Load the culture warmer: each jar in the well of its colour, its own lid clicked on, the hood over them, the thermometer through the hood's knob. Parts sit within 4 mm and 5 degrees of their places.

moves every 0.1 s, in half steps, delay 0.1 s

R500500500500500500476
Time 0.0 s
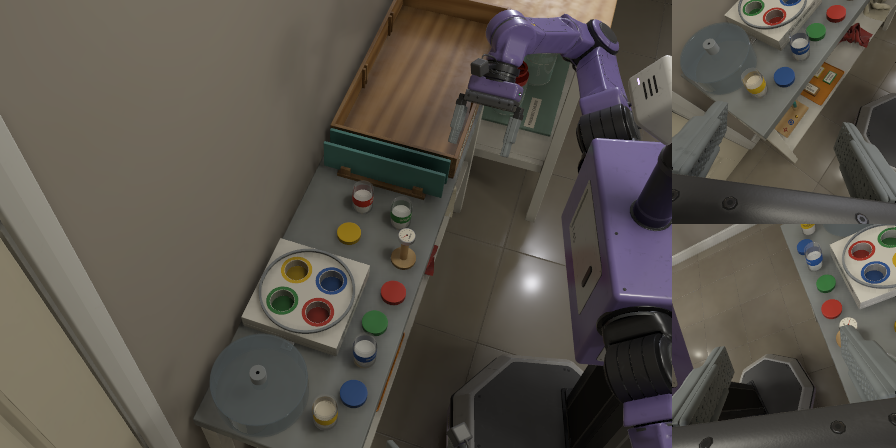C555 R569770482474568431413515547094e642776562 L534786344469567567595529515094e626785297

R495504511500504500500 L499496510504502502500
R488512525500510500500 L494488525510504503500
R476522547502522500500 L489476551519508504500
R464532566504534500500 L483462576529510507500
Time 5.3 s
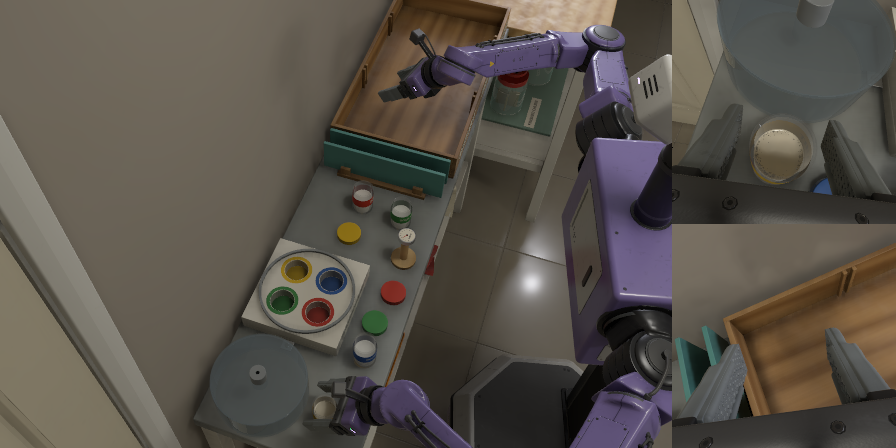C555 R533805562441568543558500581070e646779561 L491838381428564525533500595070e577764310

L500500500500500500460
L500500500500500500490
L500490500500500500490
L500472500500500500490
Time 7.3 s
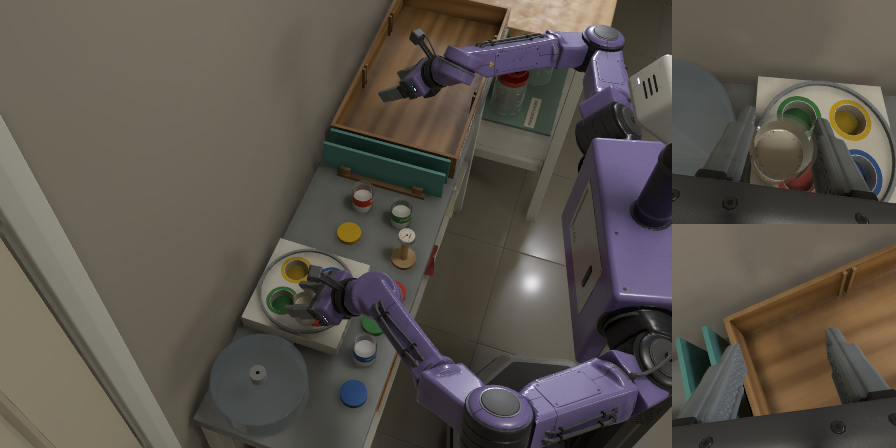C555 R533805562441568543558500581070e646779561 L481816430432565535546500589048e555750342

L475512637500512502500
L477518629502510502500
L482526602
L489534567502504500500
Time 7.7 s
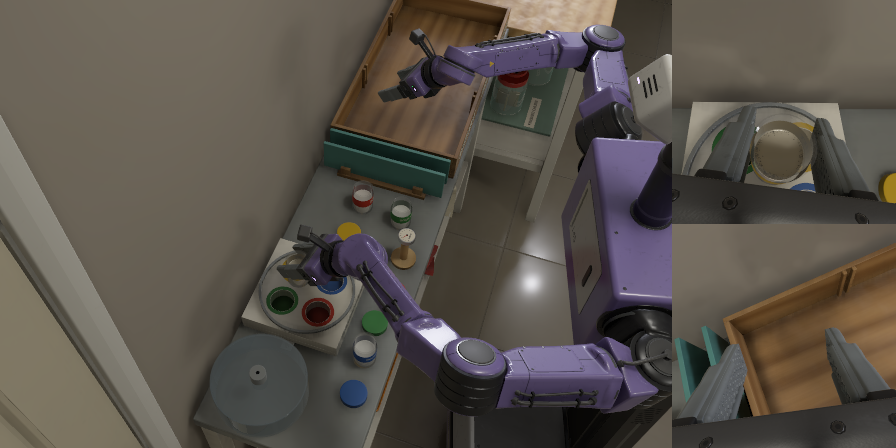C555 R533806562441568543558500581070e646779561 L477818450434565538551501586048e550754361

L493532535
L497522512500502500500
hold
hold
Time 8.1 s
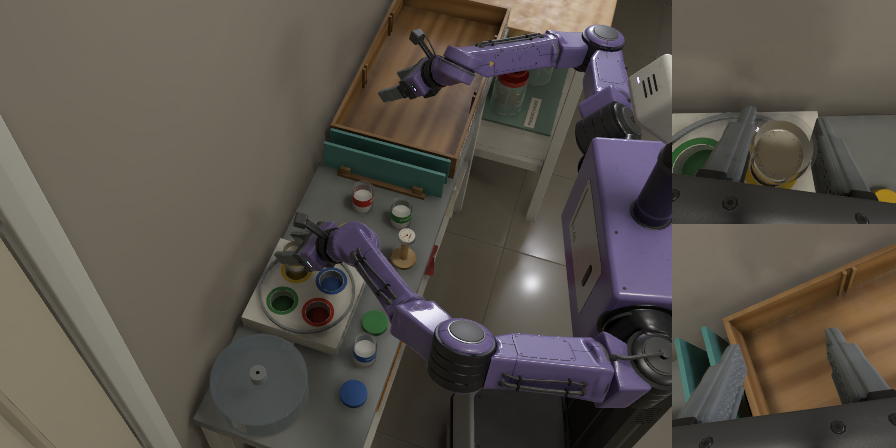C555 R533806562441568543558500581070e646779561 L475823462435564540553500585048e549759370

hold
hold
L500500498
L500504496
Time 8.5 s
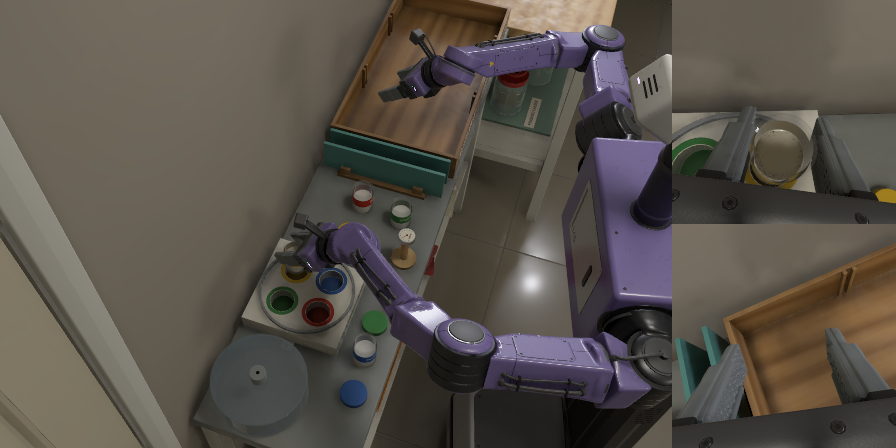C555 R533806562441568543558500581070e646779561 L475823462435564541553500585048e549759370

L500506496
L500510498
L500512498
L500514500
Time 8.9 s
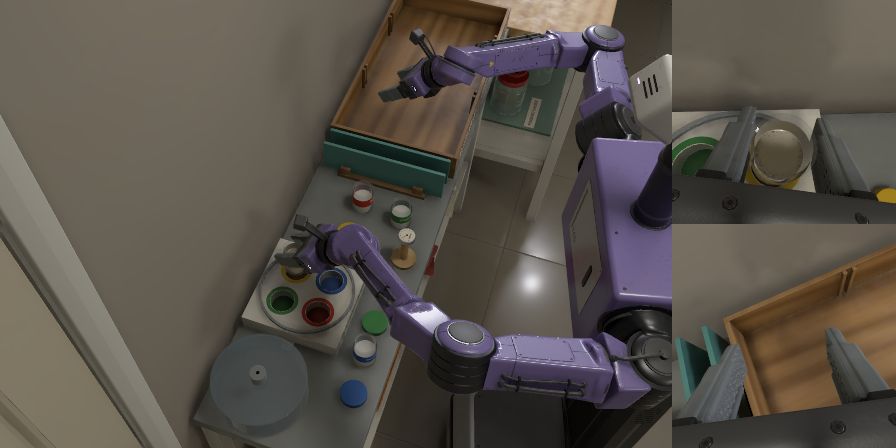C555 R533806562441568543558500581070e646779561 L475824461435564541553500585048e549760370

L500514500
L500514500
L502514500
L502514500
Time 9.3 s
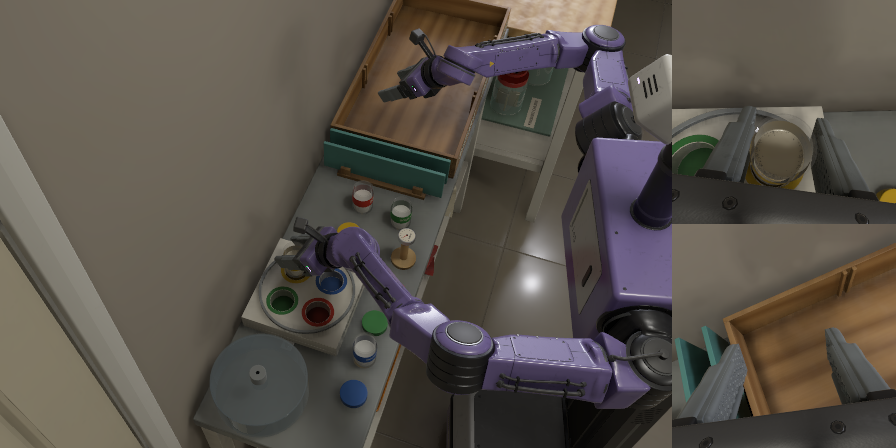C555 R533806562441568543558500581070e646779561 L475827461435564541553500585048e548761371

L502514500
L500514498
L500514498
L500514500
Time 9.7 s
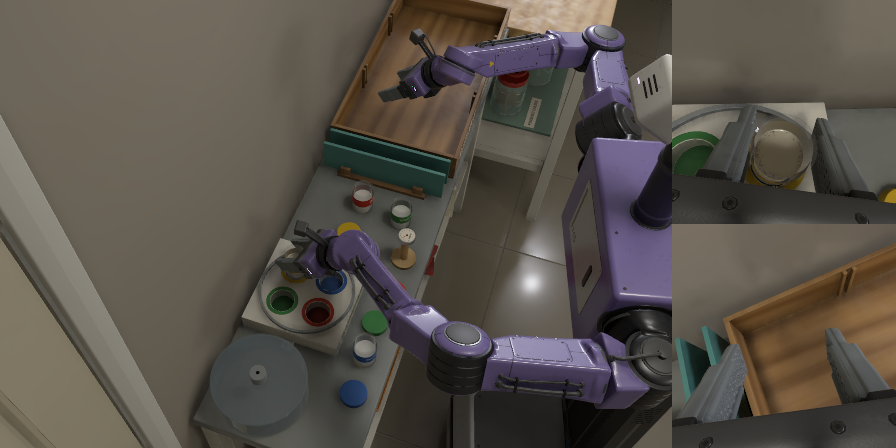C555 R533806562441568543558500581070e646779561 L475829461435564541553500585048e548763371

L500514500
L500514500
L500514498
L502514500
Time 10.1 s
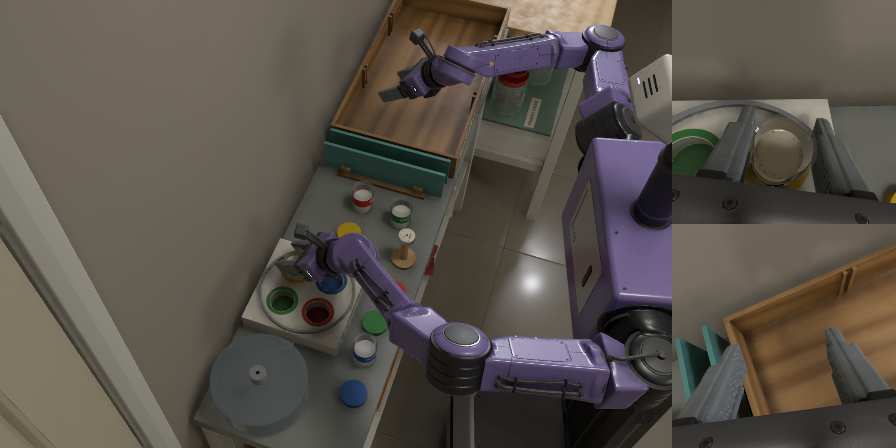C555 R533806562441568543558500581070e646779561 L475832461435564541553500585048e548764371

L502512500
hold
hold
hold
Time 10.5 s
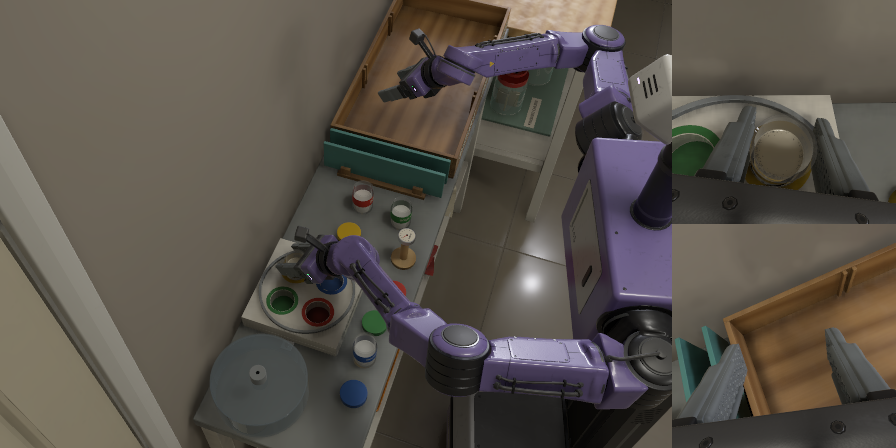C555 R533806562441568543558500581070e646779561 L475834461435564541553500585048e548766372

L500502500500500500512
hold
hold
hold
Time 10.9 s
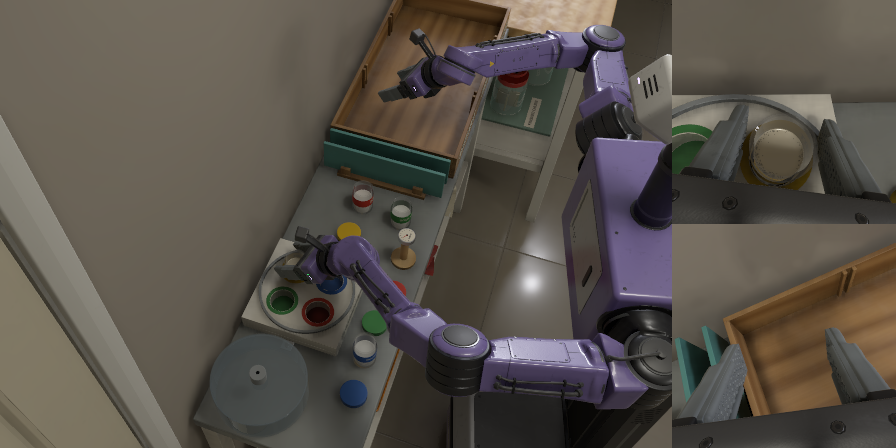C555 R533806562441568543558500581070e646779561 L475834461435564541553500585060e548766372

hold
hold
L507484493
L517470488
L528456475
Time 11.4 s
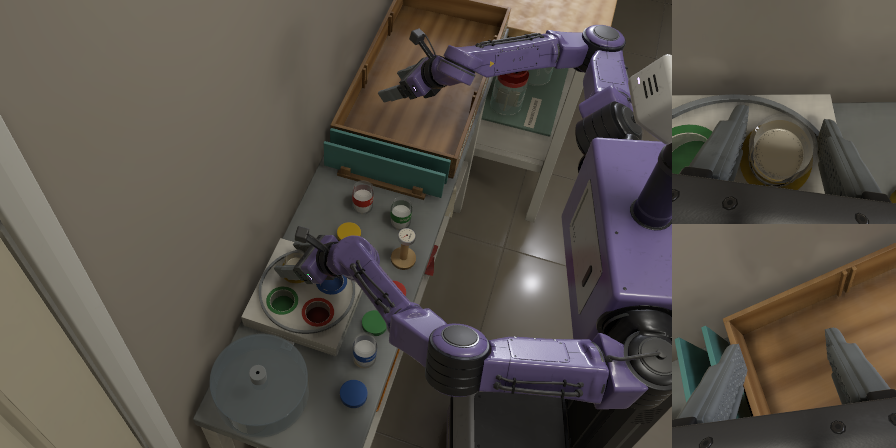C555 R533806562441568543558500581070e646779561 L475834461435564541553500585060e548765371

L541454464
L556460440
L570470419498500498509
L581478402498500496500
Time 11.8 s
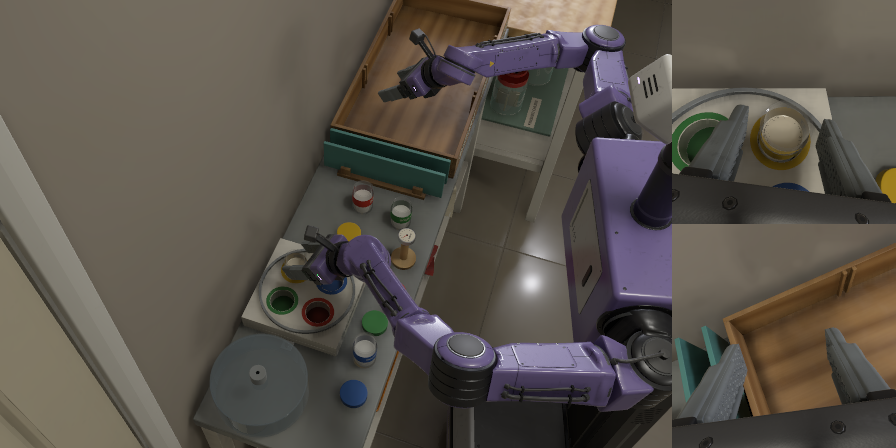C555 R533806562441568543558500581070e646779561 L480828457435564541553500585060e549759363

L584484393498500496500
L587490389498500496500
L587494389498500496500
L587496389498500496500
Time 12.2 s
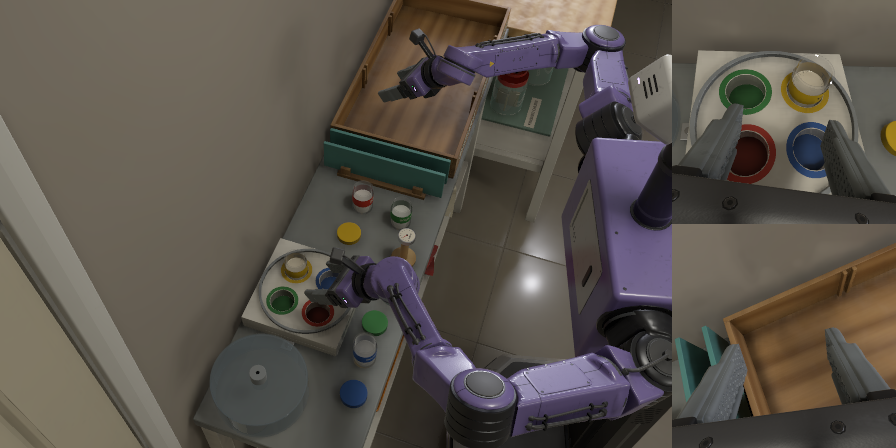C555 R533806562441568543558500581070e646779561 L494824439436565540553500585069e553753345

L587500389498500496500
L586506391498500496500
L580510400498500496500
L564518419
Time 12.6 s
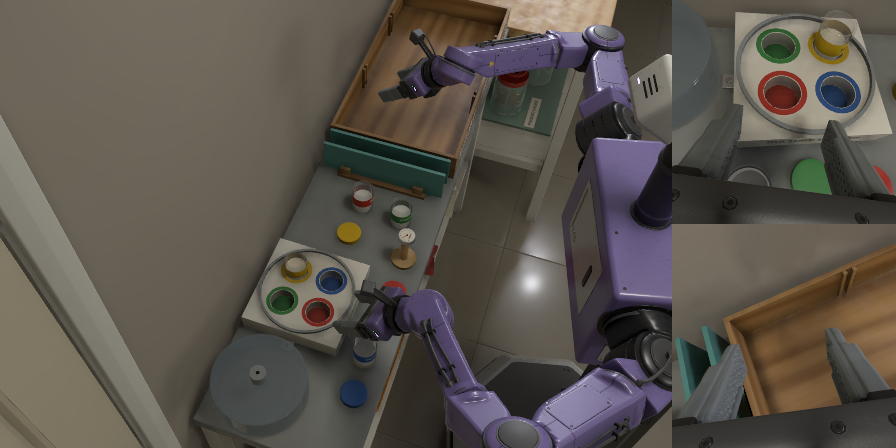C555 R533806562441568543558500581070e646779561 L508823421437567539553500585069e564752326

L547522443
L525520467
hold
L504506496
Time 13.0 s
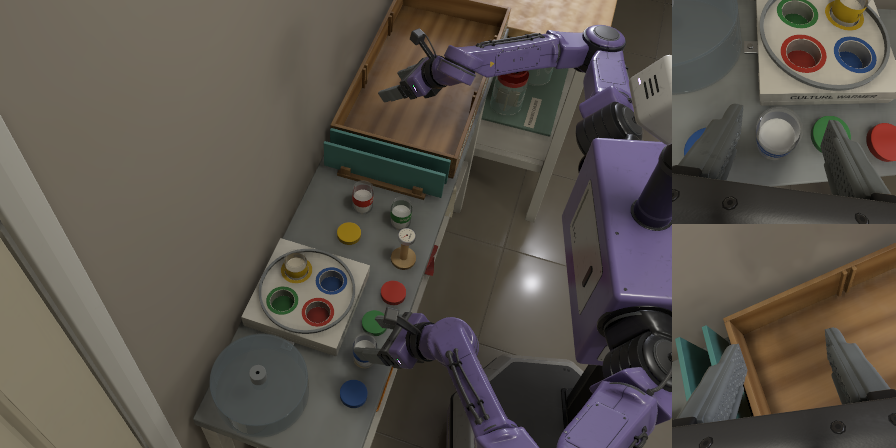C555 R534805562441568543558500581070e646779561 L517826410437568539553500585069e572754315

hold
hold
hold
L494512503
L487524509
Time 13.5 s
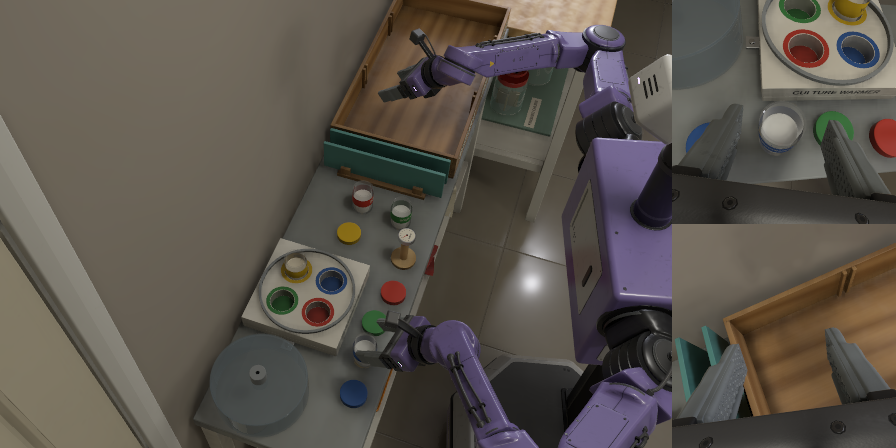C555 R533805562441568543558500581070e646779561 L518827410438568539553500585069e573755315

L476540517
L468550521
L468550519
L474542517
